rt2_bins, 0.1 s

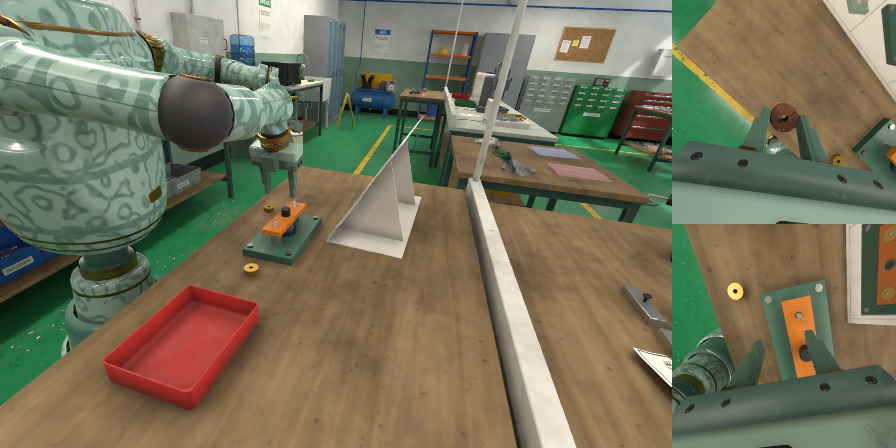R 436 34 114, 6 21 -98, 96 -29 0, 54. L 438 336 144, 33 8 -94, 25 -97 0, 35. Base. Camera 523 -742 425, 6 89 -46, 100 -4 6

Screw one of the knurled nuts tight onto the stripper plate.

0 122 143 127 122 130 129 133 128 128 128 128 128 128 196 128 128 128
